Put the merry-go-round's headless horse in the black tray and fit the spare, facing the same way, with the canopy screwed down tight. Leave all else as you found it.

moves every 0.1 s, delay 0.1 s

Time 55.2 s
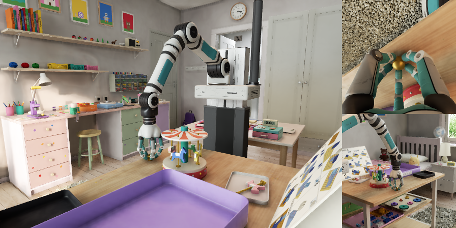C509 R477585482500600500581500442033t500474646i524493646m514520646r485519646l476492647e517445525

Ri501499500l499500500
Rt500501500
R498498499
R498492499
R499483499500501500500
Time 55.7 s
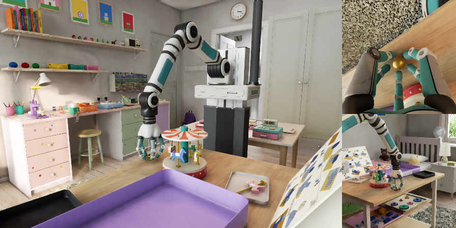C509 R476584482500600500581500442043t500471646i528491646m517524647r482524647l472491647e517444525

R499476499500502500500
R499467499500505500500
R498459499500510500500
R499453499500513499500
R498451499501514499500
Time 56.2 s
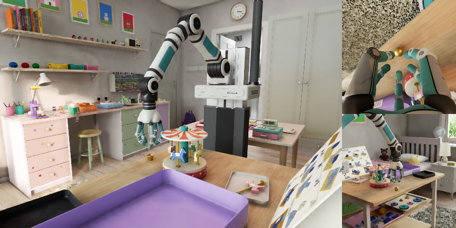C509 R476566482500600500575500433043t500471646i528491646m517524647r482524647l472491647e522434529

R498451499501514499500
R498451499500514500500
R503454495500515500500
R510460488501516499500
R520473479501516499500
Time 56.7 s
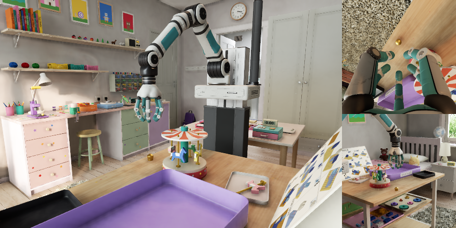C509 R478539481500600500554500416043t500471646i528491646m517524647r482524647l472491647e530420537

R529488471500515500500
R535499466500514500500
R536503465500514499500
R536503465500514499500
R536502465500514500500
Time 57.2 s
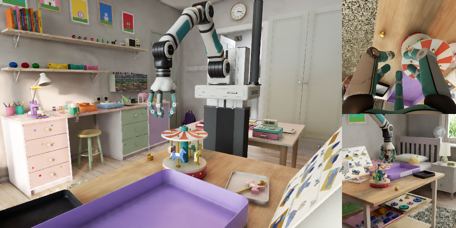C509 R495534465500600500529500404043t500471646i528491646m517524647r482524647l472491647e538418533

R534502467500513500500
R530503470500511499500
R523502477499509499500
R515502484499506500500
R508502491500503500500
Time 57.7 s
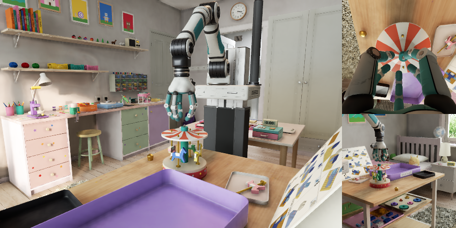C509 R512534450500600500508500400043t500471646i528491646m517524647r482524647l472491647e545421526

hold
hold
hold
hold
R498508499
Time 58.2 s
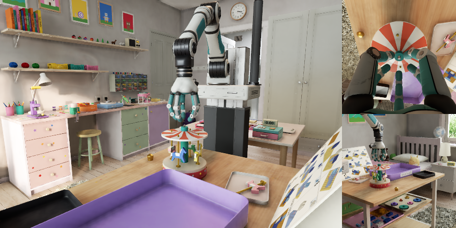C509 R513535449500600500507500400043t500471646i528491646m517524647r482524647l472491647e546421525

R498514498
R498518498
R498519498
R498518499
R498515499
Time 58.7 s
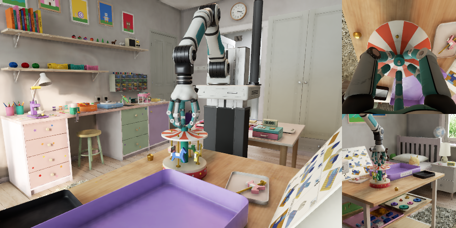C509 R513542448500600500507500400043t500471646i528491646m517524647r482524647l472491647e545424522

hold
R499503499
hold
hold
R498502499t500501500i499500500m499498500r502498500l502500500
Rt500504500i496501500m497496500r503495500l505501500
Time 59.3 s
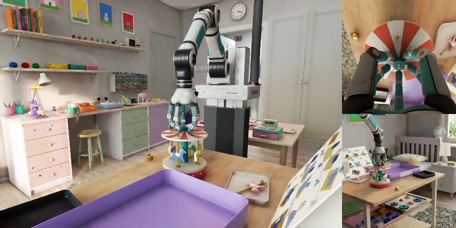C509 R513545448500600500507500400043t500471646i528491646m517524647r482524647l472491647e545426521

Rt500504500m497496500r503495500
Rt500504500i496502500m497496500r504495500l505502500
Rt500504500i496502500m497495500r504495500l505502500
Rt500504500i496502500m497495500r504495500l505502500
Rt500504500i495501500m497495500r504495499l505502500
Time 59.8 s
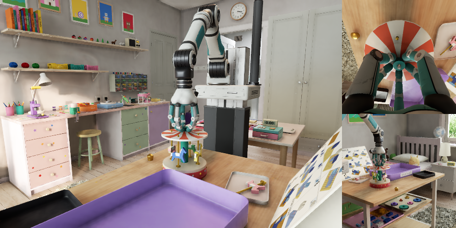C509 R513545448500600500507500400028t500477646i523493647m513518647r487517647l478493647e545426521

Rt500504500i495501500m496495500r504495499l505502500
Rt500499500i499500500m499499499r501499499l505502500
Rt500502499i497501498m497496498r503496498l504501498
Rt500507496i491503495m493492494r506491494l509503494
Rt500511495i485505492m490487491r510487491l513504491
Rt500511495i484505492m489486491r510487491l515504492
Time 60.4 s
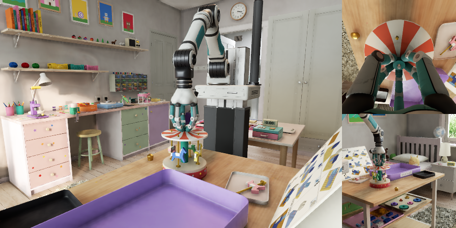C509 R513545448500600500507500400022t500479646i521493647m511515647r489514647l482495647e545426521

hold
Rl514504492
Rr511488491
R498500499
R498497499
R498492499
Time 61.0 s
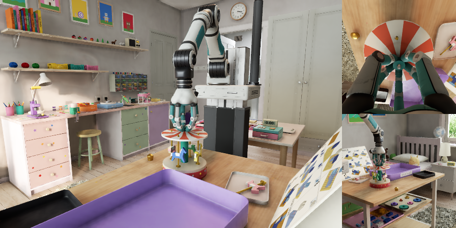C509 R513545448500600500507500400021t500480646i520494646m511514647r489514647l483495646e545426521

R498487499
R498485499
R498482499
R498480499
R498481499
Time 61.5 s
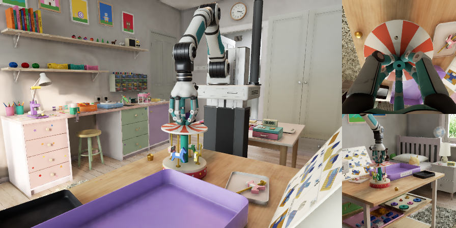C509 R513537448500600500507500400021t500480646i520493646m511514647r490514647l483495646e546423524

R498486499
R499492499
hold
Ri485506492m490487491l514503493
hold
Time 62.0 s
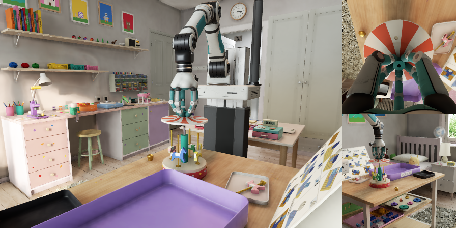C509 R513530449500600500507500400021t500480646i520493646m511514647r490514647l483495646e547420526

R498501500500501499500
R498501507500504499500
R499501517500508500500
R500501529500512500500
R501501538500515500500
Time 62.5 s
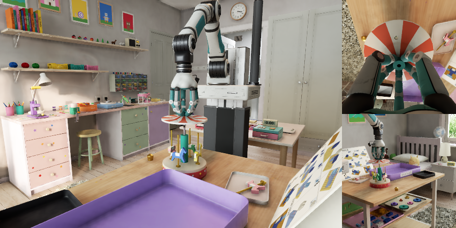C509 R513531454500600500498500400021t500480646i520494646m511514647r489514647l483495646e547418528

R502501542500518500500
R502501544500519500500
R501501545500519500500r511488492l514502493
R501501545500518500500
R501501545500518499500
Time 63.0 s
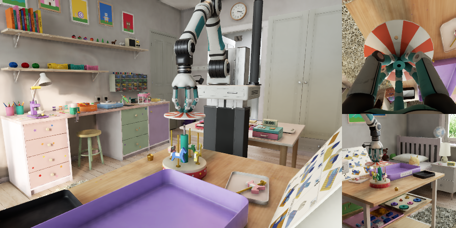C509 R515531478500600499466499406021t500480646i520494646m511514647r490514647l483495646e550407542

R502502544501519499500
R502503542501519500500
R501507539500518500500
R500517529500518500500
R499528517501518499500
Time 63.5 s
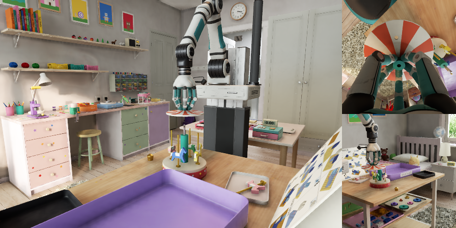C509 R517533500500600498436498423021t500480646i520494646m511514647r490514647l483495646e555400556

R499538506501518499500
R499544501500519500500
R499546500500519500500
R499546500499518500500
R499546499499518500500
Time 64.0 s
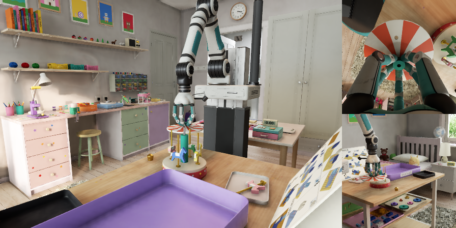C509 R517554503500600499413500450021t500480646i520494646m511514647r490514647l483495646e547406547

R499546499500518500500
R499544499500518500500
R499541500499516500500
R499532500499510500500
R499523500500505500500
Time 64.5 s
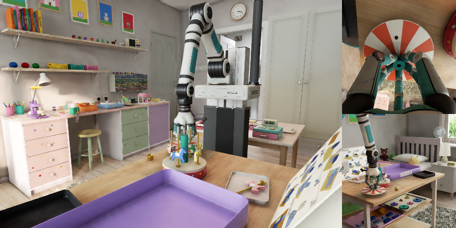C509 R517577503500600498402499479021t500480646i520494646m511514647r490514647l483495646e536420532

R498516499
R498512499
hold
Rm489487490r512489491l514502492
hold
R499502499
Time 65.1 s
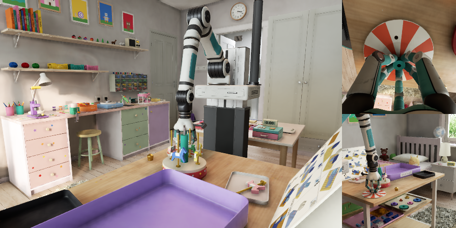C509 R517583503499600498402499482020t500480646i520494647m511514647r490514647l483495646e533426527

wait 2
Rt500505498i492503496m494493496r506494496l507501497
Rt500499500i499500500m500499500r500499500l501500500
Ri501500500m500501500r500501500l499500500
Rm500501500r500501500
Rt500500499i501500499m500501499r500501499l499500499
Rt500499499
Rt500495500i505499500m503504499r497504499l495498500
Rt500494500m504506499r495507499l494498500
Rt500497500i503499500m503505500r496505500
Ri500499500r498503501
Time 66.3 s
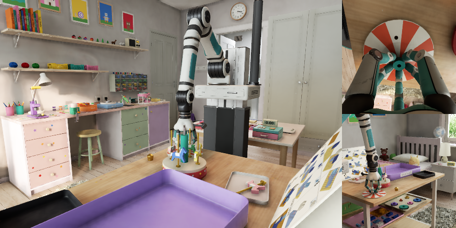C509 R517583503499600498402499481032t500474646i525492647m514518646r486518646l478493646e533426527

R499498500t500501501i499500500
R499490500
R499480499500502500500
R499472499500505499500
R498464499500510499500
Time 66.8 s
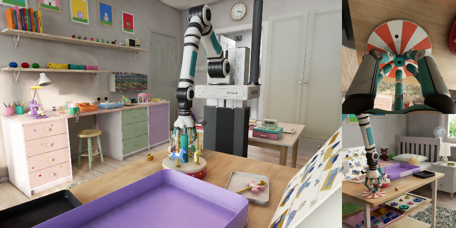C509 R517578503499600498402499483036t500474647i525492647m516521646r484521647l475492646e535422530

R498457500500515499500
R498454499500518500500
R499453499501519500500
R498454498501519499500
R497455498501519499500
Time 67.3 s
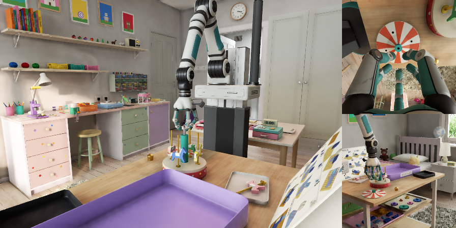C509 R517554503499600498400499510036t500474647i525492647m516521646r484521647l475492646e546407545

R496461493501519499500
R494469485500519499500
R490480474500519499500
R486490464501518499500
R484498457501518500500
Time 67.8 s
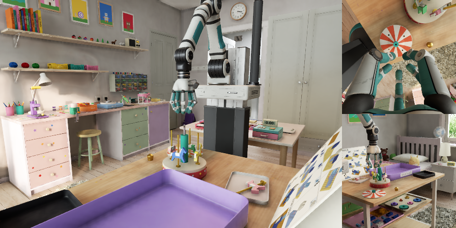C509 R515535497500600498410501544036t500474647i525492647m516521646r484521647l475492646e552402554

R483501453500519500500
R483501453500519500500
R484501453500519500500
R484502453500519500500
R483502454500519499500
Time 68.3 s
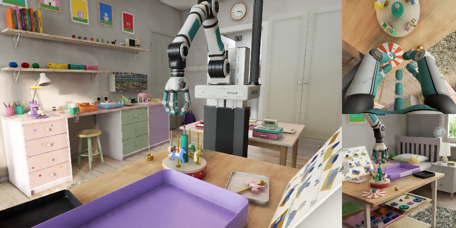C509 R507534474500600500431500572036t500474647i525492647m516521646r484521647l475492646e546411539

R485506459500517499500
R488513469499515500500
R493518481499510501500
R496518492
R498514498500501500500
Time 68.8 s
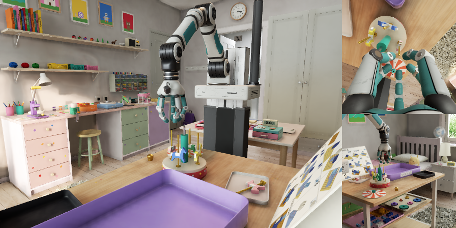C509 R501538455500600500455500589036t500474647i525492647m516521646r484521647l475492646e540423526

hold
hold
hold
hold
R498507499t500504500i497501500m498498500r503497500l502500501
R498512499t500506500i493502500m496495500r503495500l506501501
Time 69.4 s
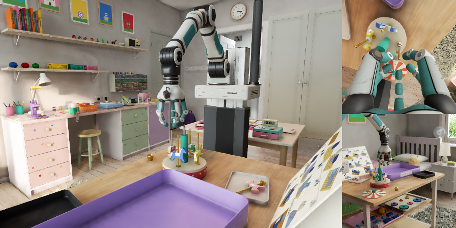C509 R501541455500600500455500589036t500474647i525492647m516521646r484521647l475492646e540424525

R498515500t500506500i495502500m494492500r503495500l509503500
R498514500t500506500i495502500m497496500r503495500l506502500
R498513499t500505500i495502500m497496500r504495500l505502500
R498513499t500508496i489503495m494492495r507491495l510503495
R498512499t500501500i498500500m499499500r502498500l502501500
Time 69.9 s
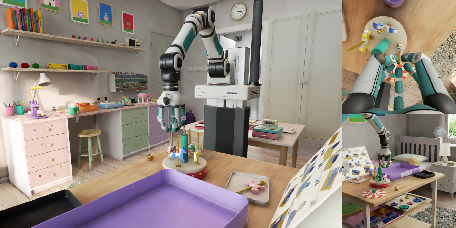C509 R501548455500600500455500589020t500483647i518494647m511515647r489515647l483494647e538427523

R498510499i500500501m500500501
R498506499r498502502l497499502
Rt500499500
R499502499
hold
hold
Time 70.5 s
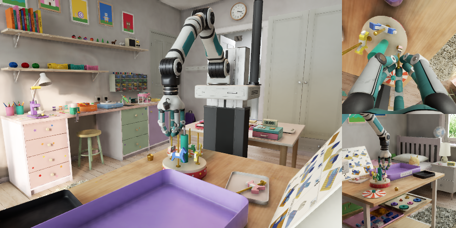C509 R501551455500600500455500589016t500484647i515495647m509513647r490513647l485495647e538429522

hold
Rt500503500i496501500m498497500r503497500l504501500
Rt500505500i495502500m497496500r504495500l506502500
Rt500505500i494502499m497495499
Rt500505500i494502499m496495499r504495499l506502499
Rt500505500i493502500m496495499r505493501l508502501
Rt500506500i492502502m496494501r505493501l508503501
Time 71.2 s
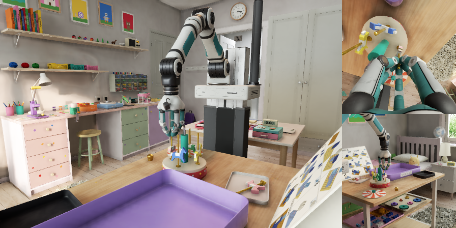C509 R501551455500600500455500589007t500488647i511497648m507510647r493509648l489496648e538429522

Rt500507499m495493501
Rt500513492i480507485m488484487r514481485l522508485
R498501499t500524481i465512465m479471466r524467466l538512466
R498499499t500532470i457515447m474464447r530460447l547515447
R498495499t500531472i457514450m474465451r529461449l545515450
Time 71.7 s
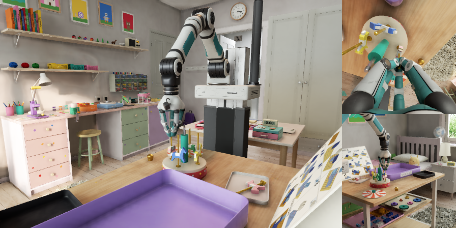C509 R501551455500600500455500589000t500493647i508497649m505507649r495506650l493498650e538429522

R498493499t500529475i458514453m474465454r528461451l544514452
R498493499i458514455l544513453
R498494499l544512453
R498496499
R498497499
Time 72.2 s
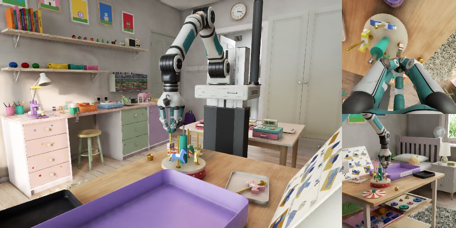C509 R501548455500600500455500589000t500494645i507497647m505508647r496507650l494499649e538427523

R499498499
hold
Rt500528476i459515454m475463453r527460450l544511453
hold
hold
R491498502
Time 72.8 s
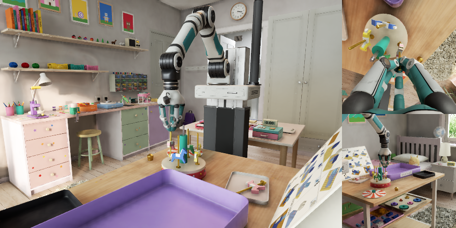C509 R501546455500600500455500589000t500494645i507497647m505507647r496506650l494498649e539426524

R483493505
R473488506499499500500t500526479i461514460m474467458r528463455l543512457
R467485504497497501500t500521485i466512469m477471468r525468465l537510467
R465486495495493504500t500520486i468512471m478472469r524469467l536509469
R467488486493489506500
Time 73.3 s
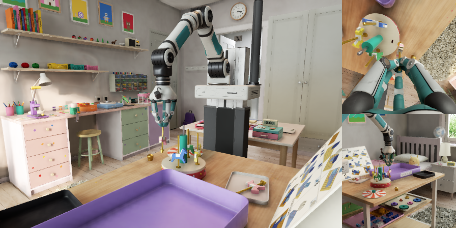C509 R491541458500600498454502589000t500494645i507498647m506507647r495506650l494498649e535425527

R471490479492487507500
R473492477492486508500
R475493477492486509500
R475492477492487509500
R475492477492487510500
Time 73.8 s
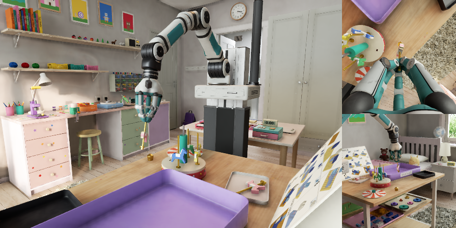C509 R476535448489598483434505575000t500494646i507498647m506507647r495506650l494498649e532427527

R475493476492487511500
R475493476493487511500t501521484i466512469m476471466r527468464l538510466
R474492476493488511500t501520486i468511472m477473469r526469467l537509469
R474493477494488512500
R474493477494488512500t501521485i466512469m476472466r527468464l538510466
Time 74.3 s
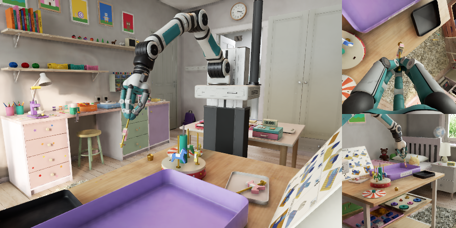C509 R463530435476591466417500556000t500494646i507498647m506506647r495506650l494498649e530430526

R475493476495489512500t501520485i467511470m476472467r526469465l538509467
R475493476495489513500t501522483i465512467m475470464r528466461l540510463
R475493476495489513500t501525480i462513462m473468459r529464455l543511457
R474493477496489514500t501523483i465512467m475471464r527466461l540510463
R475494477496490514500t501522484i465512468m475471465r527467462l539510464
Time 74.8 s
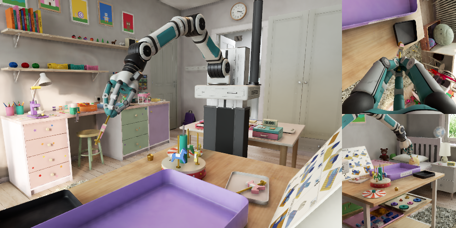C509 R450525423465580452409484538000t500493645i507498647m506506647r495506650l494498649e526436523

R475493476496490514500t501522484i465512467m475471464r527466461l540510463
R475493476497490515500t501525481i462513462m473468459r529463455l543511457
R475494476497491516500t501524481i462513463m473469460r529464456l542511458
R475494476497492516500t501525481i462513462m473468459r529463455l543511457
R474493476497492516500t501527477i459513456m472466453r530461448l546512451
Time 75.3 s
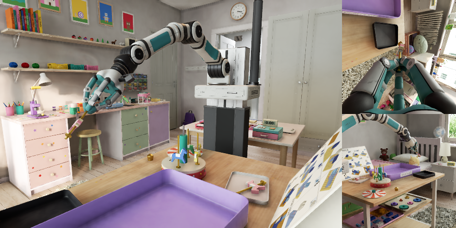C509 R437520411455566440411460523000t500494645i507498647m505506647r495506650l494498649e522446520

R474493475497492516500t501527477
R474494473498492516500t501527478i459513457
R474494472498493516500t501527478
R475495473498494516500
R479496477498496513500
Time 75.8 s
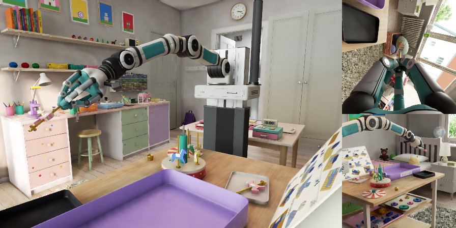C509 R424515398447550431424436513000t500494645i507498647m505506647r495506650l494498649e517464516

R484497481498497509500
R490498486498498505500
R493500490
hold
hold
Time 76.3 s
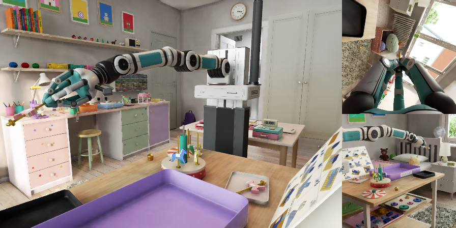C509 R419513393444540427433426511000t500494645i507498647m505506647r495506650l494498649e516479514

R494502491500500500500
hold
R495504492t501527478m471467453r531461448
R495508492t501527479e501480501
R494513492e501488501
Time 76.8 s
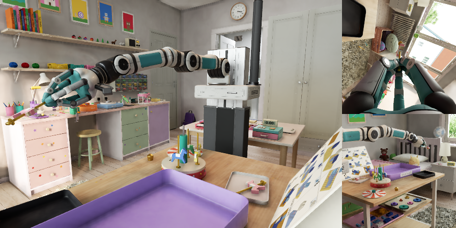C509 R419513393444540427434426511000t500494645i507498647m505506647r495506650l494498649e516480514

R494518492e501493501
R494521492t501527479i460514458m477464455l545513451e501496501
R495527492t500530474i459512458m483464460r532465452l543517452e501500501
R495530492i459511458e501503501
R495529492t500526479i464508467m486467468r530469461l539516461e501502501
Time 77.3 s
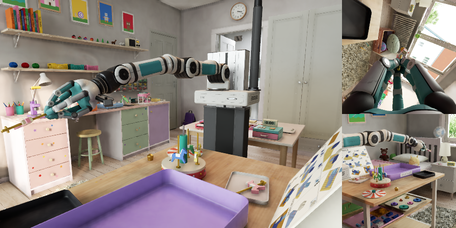C509 R419523393444540427433426511001t500493646i507500647m497509645r491502649l494496649e516489514

R495527492t500522483i469507474m489471474r528472468l535514468e501502501
R495524492i470507475e501500501
R495524493e501500501
R495525493t500522484e501501501
R495526493i472505477m488470474e501502501
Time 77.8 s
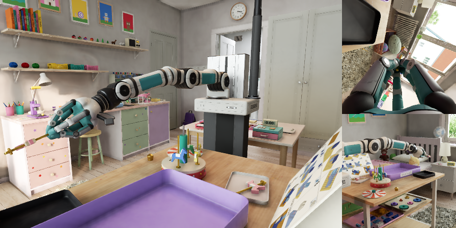C509 R419536393444540427434426511003t500493645i505501646m497509645r489503650l492495650e516501514

R495525493e501501501
R495524493i472503478m488470473e501501501
R495524493i473502479m488470473e501501501
R495525493e501502501
R495525493m487471473e501502501
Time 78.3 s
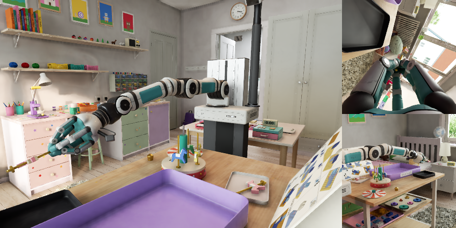C509 R418549393444540427433426511003t500493645i504502645m497509645r488502650l492495650e516513514

R496524493i474501480e501501501
R496523493m487471472e502501501
R496522493e502501501
R496519493e502500501
R496514493i475500481e502494501
